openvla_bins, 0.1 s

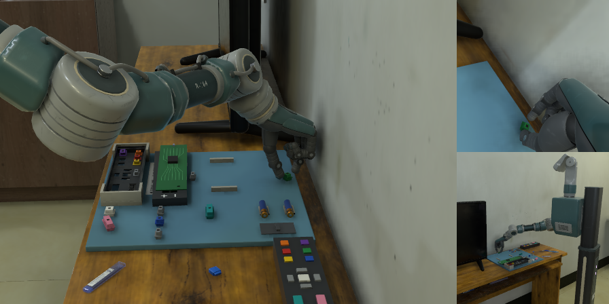R 103 28 1164, 7 90 42, 87 -26 41, 7, tips 15 31 125, 15 62 126, 6 44 74, -10 40 66, -21 39 60. Base. Camera 516, -1 -92 -39

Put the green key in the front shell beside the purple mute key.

128 128 128 128 128 128 18 128 128 128 128 128 128 128 128 128 128 128 128 128 128 128 128 128 128
